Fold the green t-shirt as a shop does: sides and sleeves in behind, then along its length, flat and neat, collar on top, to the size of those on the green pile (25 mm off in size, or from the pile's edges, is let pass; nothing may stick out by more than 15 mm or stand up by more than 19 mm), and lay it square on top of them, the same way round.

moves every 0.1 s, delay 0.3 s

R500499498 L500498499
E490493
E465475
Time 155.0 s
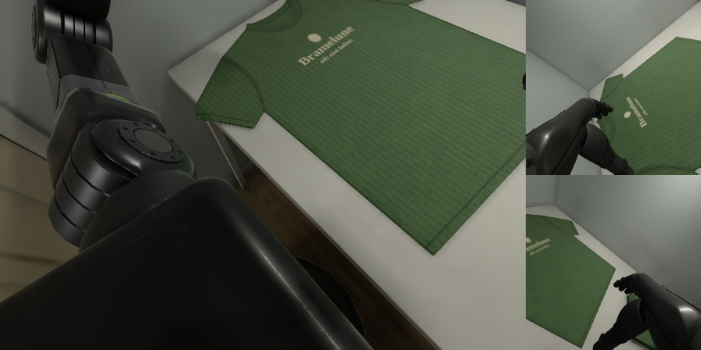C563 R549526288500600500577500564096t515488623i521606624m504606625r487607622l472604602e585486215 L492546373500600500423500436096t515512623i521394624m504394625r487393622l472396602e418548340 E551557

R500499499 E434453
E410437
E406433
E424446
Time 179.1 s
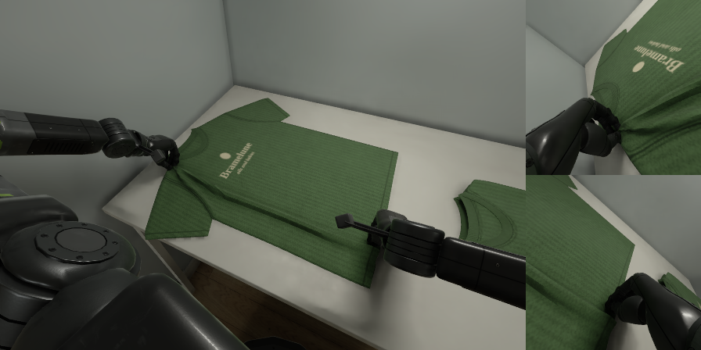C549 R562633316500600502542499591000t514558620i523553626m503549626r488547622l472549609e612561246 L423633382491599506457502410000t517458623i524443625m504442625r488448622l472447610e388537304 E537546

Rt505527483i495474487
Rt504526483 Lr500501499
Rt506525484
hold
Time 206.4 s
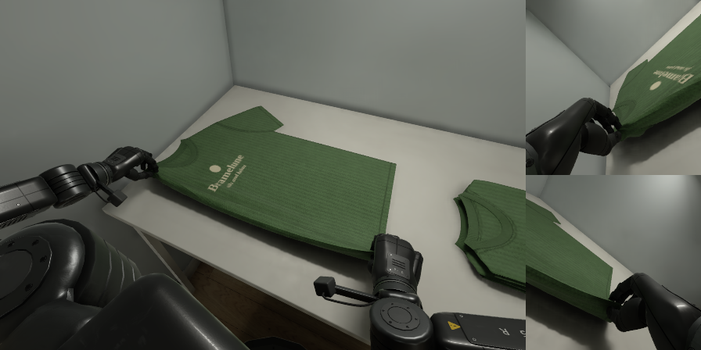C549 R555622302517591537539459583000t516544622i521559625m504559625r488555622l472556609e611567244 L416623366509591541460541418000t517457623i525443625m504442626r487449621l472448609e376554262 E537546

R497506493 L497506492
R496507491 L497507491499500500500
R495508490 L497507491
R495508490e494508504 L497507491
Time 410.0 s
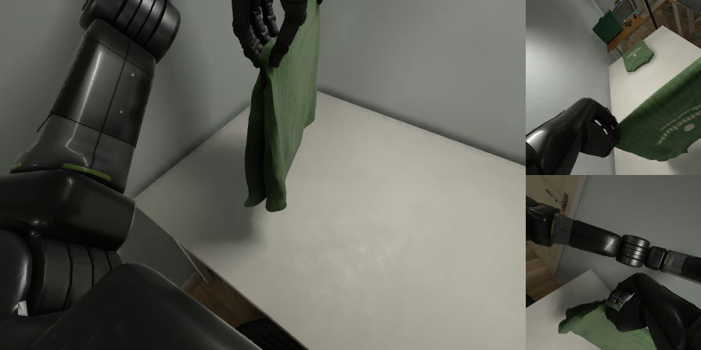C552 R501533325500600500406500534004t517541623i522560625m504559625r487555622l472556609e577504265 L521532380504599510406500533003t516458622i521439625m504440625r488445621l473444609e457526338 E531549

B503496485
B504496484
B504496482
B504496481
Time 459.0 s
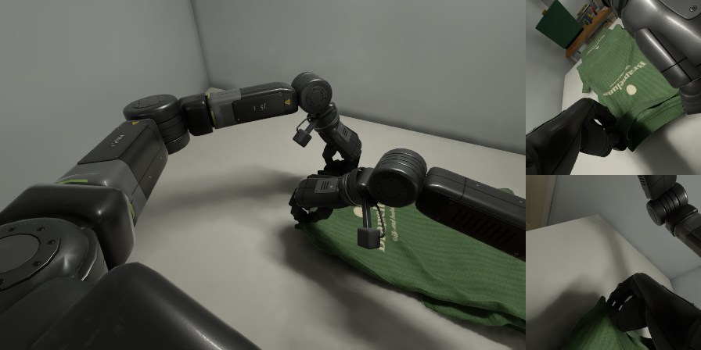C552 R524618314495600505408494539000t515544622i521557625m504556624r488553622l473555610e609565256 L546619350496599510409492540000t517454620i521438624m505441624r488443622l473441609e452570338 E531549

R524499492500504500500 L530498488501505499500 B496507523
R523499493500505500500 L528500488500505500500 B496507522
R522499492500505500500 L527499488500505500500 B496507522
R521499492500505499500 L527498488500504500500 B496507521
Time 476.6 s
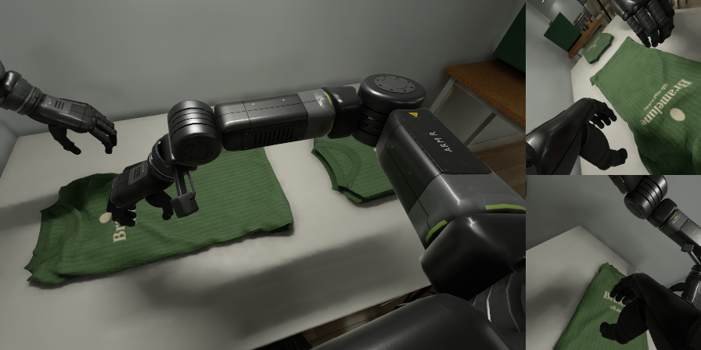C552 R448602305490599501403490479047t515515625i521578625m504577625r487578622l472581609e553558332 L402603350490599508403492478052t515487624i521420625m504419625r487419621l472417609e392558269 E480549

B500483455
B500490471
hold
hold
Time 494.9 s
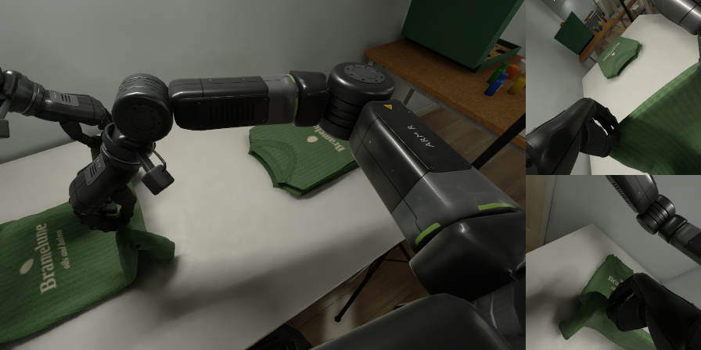C552 R440592299496600501414497449002t515543622i521559625m504559625r487555621l472556609e537552331 L413592346491599509414497449002t517458622i521440625m504441625r487446622l472444609e381558258 E480549

R500493499
hold
L501499500
hold
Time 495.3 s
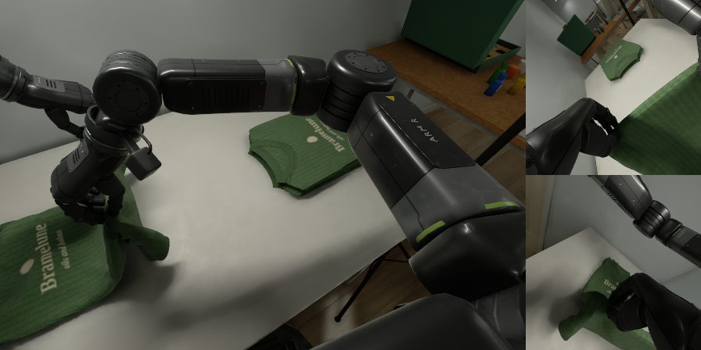C552 R439586299496600501414497449002t515543622i521559625m504559625r487555621l472556609e535549330 L412586345491599509414497449002t517458622i521440625m504441625r487446622l472444609e381555258 E480549

hold
hold
hold
hold
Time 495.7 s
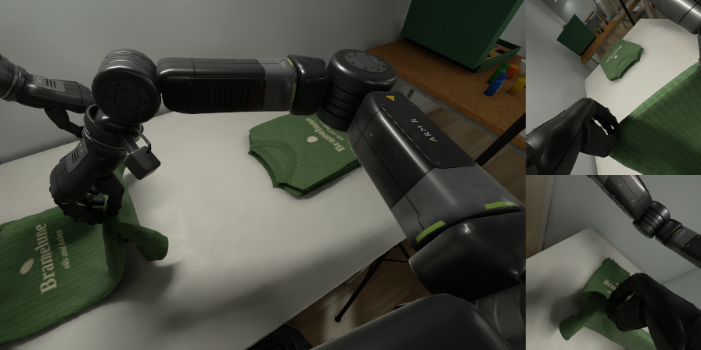C552 R439586299496600501414497449002t515543622i521559625m504559625r487555621l472556609e535549330 L412586345491599509414497449002t517458622i521440625m504441625r487446622l472444609e381555258 E480549

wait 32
R506500502 L506499502501500500500
R510501504 L510500504
R515502507500500499500 L515502507
R517504509501500499500 L517504509500500499500
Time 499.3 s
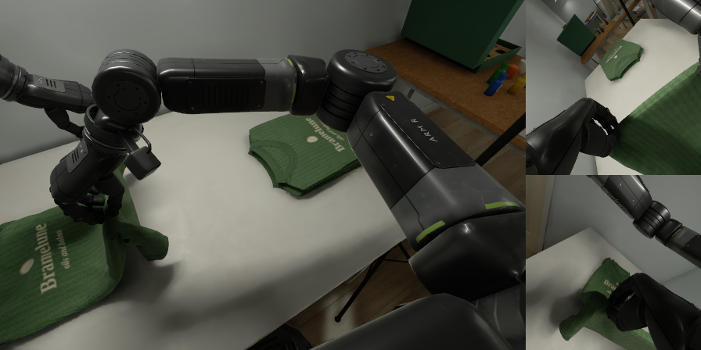C552 R439586299496600501414497449002t515543622i521559625m504559625r487555621l472556609e536549331 L412586345491599509414497449002t517458622i521440625m504441625r487446622l472444609e381555258 E480549

R519507510501500499500 L518507510501500498500
R518511508501500499500 L518510509
R514514506 L514513507501500499500
R510516504501500499500e509505501 L510515504
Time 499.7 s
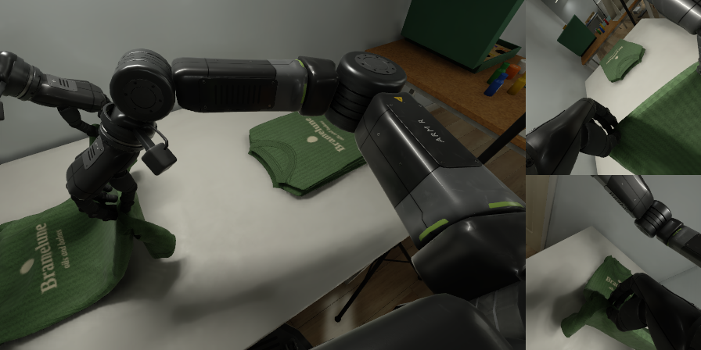C552 R444588302496600502414498449002t515543622i521559625m504559625r487555621l472556609e542550331 L418588348492599510414498449002t517458622i521440625m504441625r487446622l472444609e384557262 E480549

R506517502 L505517502
R502518500 L502518500501500499500
R497518497500500499500 L497518497
R492517494501500498500 L491517494501500499500
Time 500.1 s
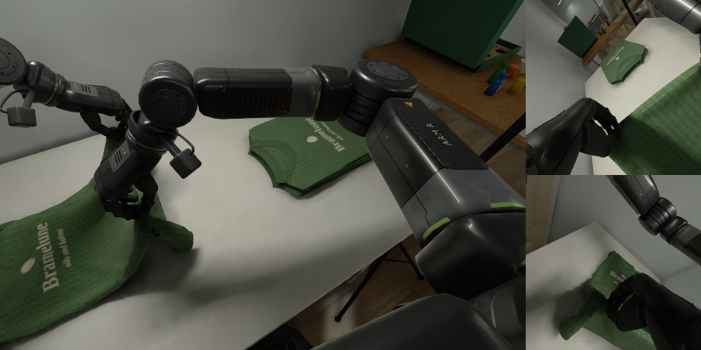C552 R449594305498600503414500449002t515543622i521559625m504559625r487555621l472556609e546553332 L423594351494599510414500449002t517457622i521440625m504441625r487446622l472444609e385560263 E480549

R488516492 L487515492501500499500
R486515490501500499500 L486516491501500498500
R487516491501500499500 L487516491
R488516491501500498500 L488516492501500499500
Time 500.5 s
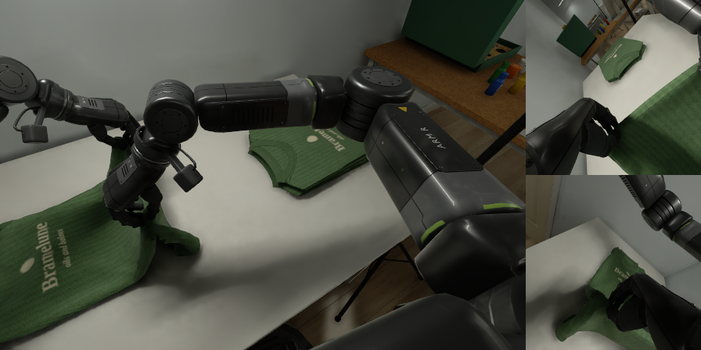C552 R447601304500600504414502449002t515543622i521559625m504559625r487555621l472556609e542556331 L420601350495599512414502449002t517457622i521440625m504441625r487446622l472444609e384564260 E480549

R488516491 L488516492501500499500
R487517492501500499500 L487517491501500498500
R488518492502500499500e483505495 L487518491
R488517491502500499500e483504495 L488517492501500499500
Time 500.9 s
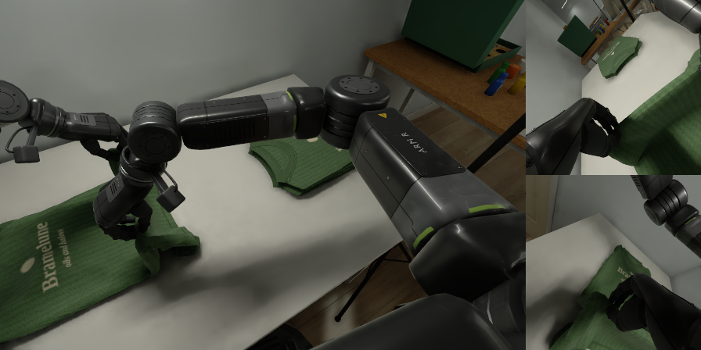C552 R442608300502600505414504449002t515543622i521559625m504559625r487555621l472556609e535559330 L415608347497599513414504450002t517457622i521440625m504441625r487446622l472444609e382568255 E480549

R488517492501500499500e483506494 L489517492501500499500
R489518492 L489517492501500499500
R489518493501500499500 L488518493501500499500
R490518492 L490518493501500499500
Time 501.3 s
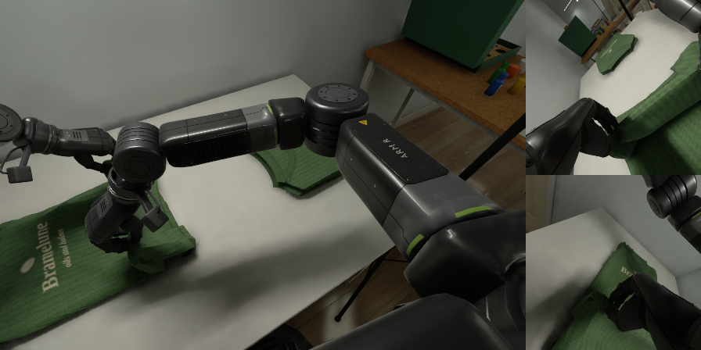C552 R436616297504600506414507449002t515543622i521559625m504559625r487555621l472556609e528561327 L410616344499599514414507450002t517457622i521440625m504441625r487446622l472444609e380571251 E480549

R491515493501501499500 L492516494
R493513495 L493513495500500499500
R495509496501500499500 L495509496
R497507497 L497507497
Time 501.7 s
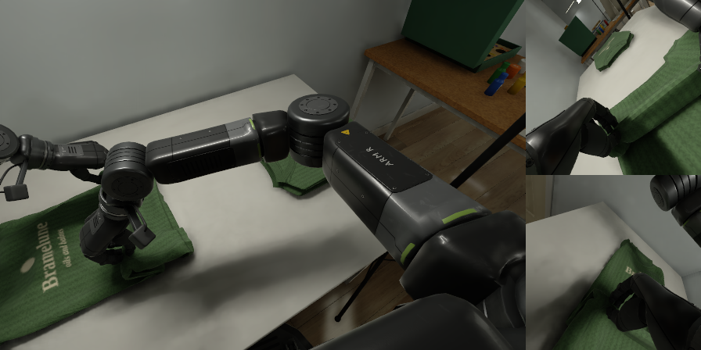C552 R432624294506600507414508449002t515543622i521559625m504559625r487555621l472556609e523565325 L405623341501599515414509450002t517457622i521440625m504441625r487446622l472444609e380575247 E480549

L498503498501500500500
hold
hold
hold
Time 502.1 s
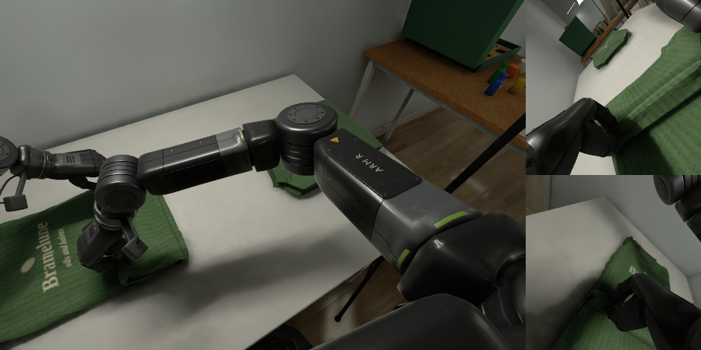C552 R429628293507599508414510450002t515543622i521559625m504559625r487555621l472556609e520567323 L403627340502599516414510450002t517457622i521440625m504441625r487446622l472444609e380576247 E480549

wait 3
Rt502517492i500488496m500495498r500501500l500501500 Lt501484493i499513496m501505498r500499500l500499500
Rt501503498i500498499m500503500r500509501l499509501 L502500499499500500500t500497498i499504498m500498499r500492500l499493501
Rt500483501i500512500m500513500r500516501l499518501 L502499499t499515502i500492500m500489501r500485500l499486501
Rt500474502i500518500m500515500r501519500l500521500 Lt498523502i500486500m500485500r500482500l500483500
Rt500472502i500519500m500515500r501512499 L501498500t499524502i500484500m500485501
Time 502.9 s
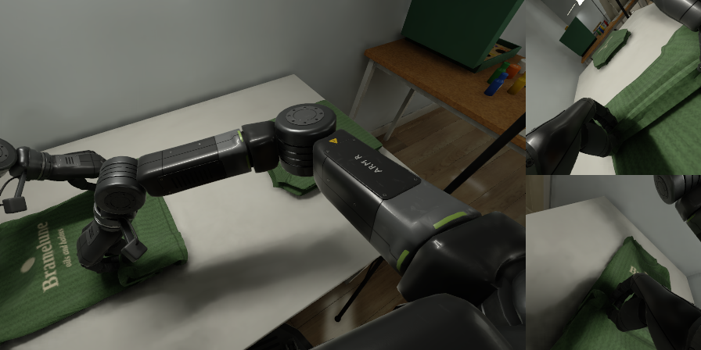C552 R429628293507599508414510450002t515543622i521559625m504559625r487555621l472557609e520567323 L403627340502599516414510450002t517457622i521440626m504441625r487445622l472443609e380576246 E480549

R501498499t500479500i500510500r500509499l501508499 Lt499515501i500489500m500492500r500492500l501491499
R501497499t500489500i500503500m500504500r500505500 L501497500t500505500i500494500
R501496500t500498500 Li500497500
Rt500503500i500499500 L501497500t500499500m500501500
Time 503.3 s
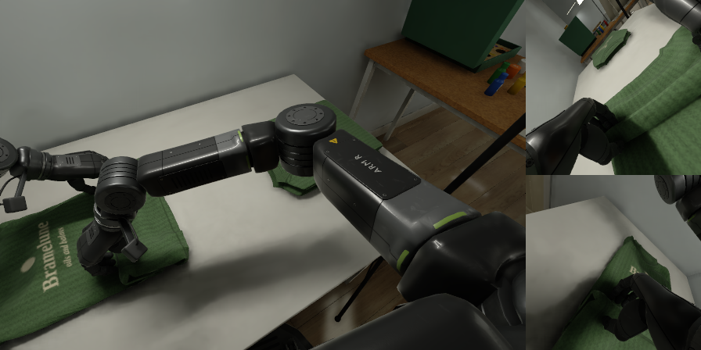C552 R429628293507599508414510450044t515518624i521577625m504576625r488574622l472578610e520567323 L403628340502599515414510450038t515479624i521427625m504426625r487427622l472426609e380576247 E480549

R501496500t500504500 L501496500i500501500
R502493500499503501500 L502493500499500500500i500502500
R502489500499506502500 L502489500
R503484500499507502500 L503485501499500501500
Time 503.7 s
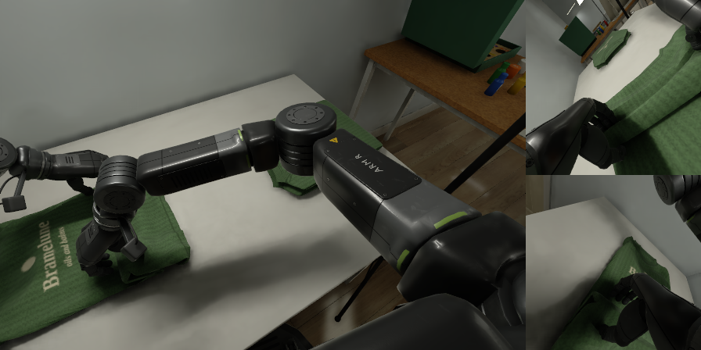C552 R429627293507599508414510450049t515514624i521578625m504578625r488578622l472580609e520566323 L403627340502599515414510450043t515482624i521423625m504425625r487425622l472423609e380576247 E480549

R503481499499507502500 L503483502i500501500
R503482500499507502500 L503484503500500501500
R504486500500508502500e506490504 L504487503500500501500
R505491501500511502500e507491504 L505492503
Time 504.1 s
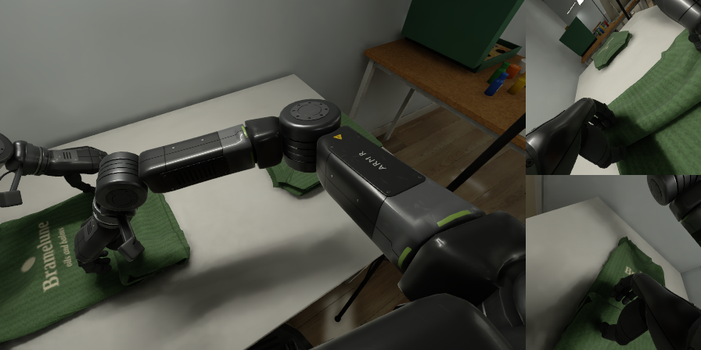C552 R430622293505600506410508456048t515515624i521578625m504578625r488578622l472580609e523564325 L403623340502599514414509450041t515481624i521425625m504426625r487425622l472423609e379574248 E480549

R506495500499514502500 L506495503
R508497500499517501500 L507498504499500501500
R510497501499517501500 L509498506
R512497501500517501500 L510498506
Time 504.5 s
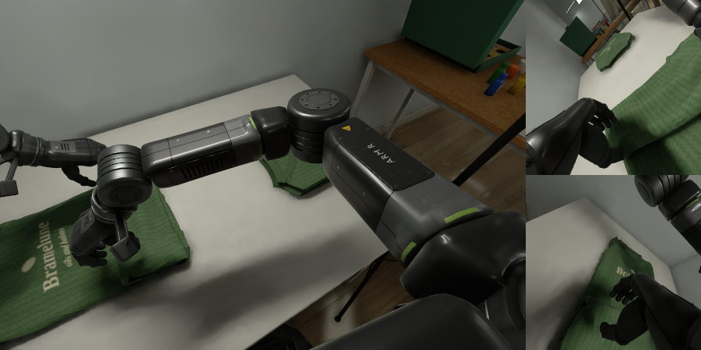C552 R431618294503600505405505469048t515515624i521578625m504578625r488578622l472580609e526561327 L404619342501599514414508450041t515481624i521425625m504426625r487425622l472423609e380572249 E480549

R513498501500517501500 L511498506500500501500
R514497500499518501500 L512498507
R515498500499518501500 L512498508
R516498500499517501500 L512498508500500501500
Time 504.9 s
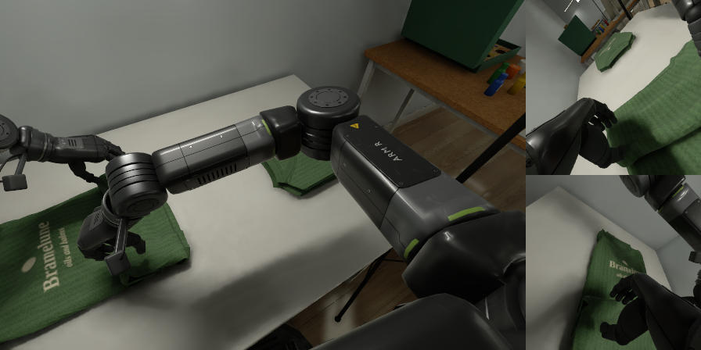C552 R435617294503600503400503492048t515515624i521578625m504578625r488578622l472580609e529562328 L407619344500599513414507450041t515481624i521425625m504426625r487425622l472423609e381572252 E480549

R516498501500517501500 L513498508
R516498501500517501500e506503501 L513498507
R516499500499517501500e505503501 L512499507499500501500
R515499500499517501500 L511499507
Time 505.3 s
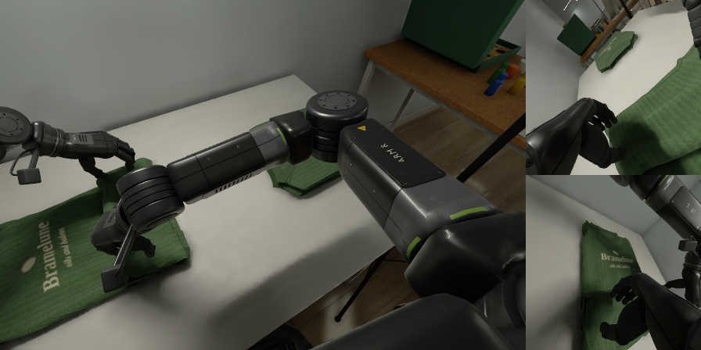C552 R440617294502600501401502516048t515515624i521578625m504578625r488578622l472580609e534564328 L412618348499599513414506450041t515481624i521425625m504426625r487425622l472423609e384572256 E480549

R513499500499517501500 L510498507
R512499501500517501500 L510498506
R511499501500517500500 L509499505500500501500
R510500500500516500500 L508500504
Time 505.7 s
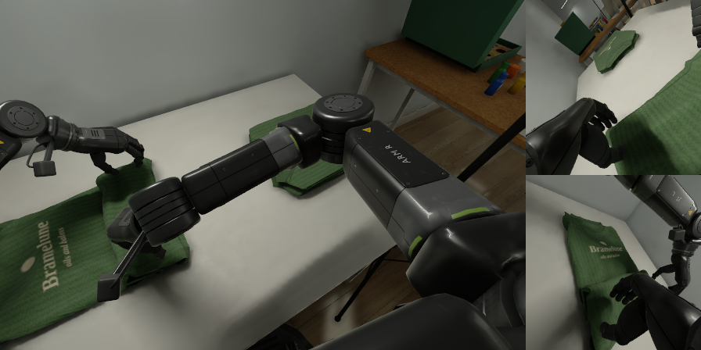C552 R445616295501600500407500537048t515515624i521578625m504578625r488578622l472580609e535565328 L416618350498599512414504450041t515481624i521425625m504426625r487425622l472423609e386571259 E480549

R509502499499515500500 L507501504
R508504500499515500500 L507503504
R508506501500515499500 L507505504
R507508501500515499500 L506507503
